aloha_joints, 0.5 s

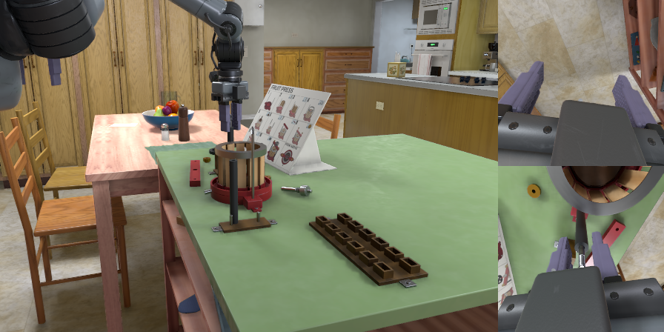R joints 120 -9 132 89 53 30 -45, 535 -411 167, -1 0 -100, -83 56 0, 30. L joints 156 7 -138 120 -29 42 -162, 387 63 298, 0 0 -100, 0 -100 0, 94. Torso joints 563. Base. Camera -613 -698 380, 94 19 -27, 20 -98 0
[2.727, 0.124, -2.403, 2.096, -0.502, 0.742, -2.828, 1.00, 2.087, -0.152, 2.307, 1.547, 0.932, 0.530, -0.784, 0.31, 0.563, 0.000, 0.000, 0.000]

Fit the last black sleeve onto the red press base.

[2.727, 0.124, -2.403, 2.097, -0.502, 0.741, -2.828, 1.00, 2.258, -0.202, 2.215, 1.706, 1.004, 0.609, -0.858, 0.36, 0.563, 0.000, 0.000, 0.000]
